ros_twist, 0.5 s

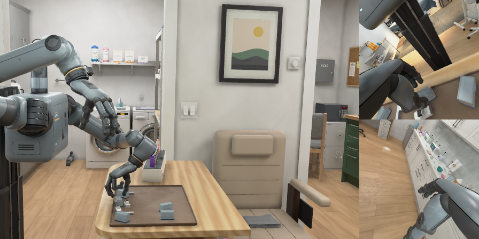R 349 -454 1260, 0 1 -100, 83 -56 0, 96, tips 17 -13 122, 29 106 123, 6 107 125, -18 107 121. L 354 18 916, -4 0 -100, 94 33 -4, 33, tips 17 -22 124, 26 -72 125, 6 -72 124, -13 -40 67. Base. Camera 520 -1507 1424, 5 99 -13, 100 -5 3

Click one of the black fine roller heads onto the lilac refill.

right_twist: {linear: {x: 0.000, y: 0.000, z: 0.000}, angular: {x: 0.00, y: 0.00, z: 0.00}}
right_gripper: {position: 0.096}
right_thumb: {thumb_x: 0.000, thumb_y: 0.000, thumb_z: 0.000}
right_index: {index_x: 0.000, index_y: 0.000, index_z: 0.000}
right_middle: {middle_x: 0.000, middle_y: 0.000, middle_z: 0.000}
right_ring: {ring_x: 0.000, ring_y: 0.000, ring_z: 0.000}
left_twist: {linear: {x: -0.001, y: 0.003, z: -0.039}, angular: {x: -0.01, y: 0.01, z: 0.00}}
left_gripper: {position: 0.033}
left_thumb: {thumb_x: 0.000, thumb_y: 0.000, thumb_z: 0.000}
left_index: {index_x: 0.000, index_y: 0.000, index_z: 0.000}
left_middle: {middle_x: 0.000, middle_y: 0.000, middle_z: 0.000}
left_ring: {ring_x: 0.000, ring_y: 0.000, ring_z: 0.000}
cmd_vel: {linear: {x: 0.000, y: 0.000}, angular: {z: 0.000}}
